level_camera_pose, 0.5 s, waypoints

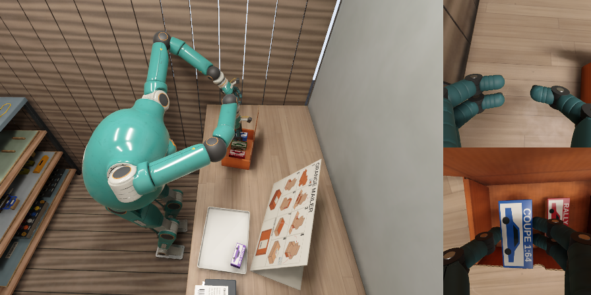R 85 923 897, 23 97 7, -18 12 -98, 34, tips 0 -26 145, 12 25 147, -12 25 146. L 100 897 1143, 63 77 -3, -3 -1 -100, 28, tips 0 23 130, 12 -22 130, -12 -22 130. Base. Camera 1030, -1 75 66, 100 1 0
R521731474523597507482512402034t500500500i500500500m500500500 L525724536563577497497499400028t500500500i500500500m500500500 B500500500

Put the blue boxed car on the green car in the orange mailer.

R522743475523597508481512403019t500509497i500492498m500493498 Lt500501500m500499500
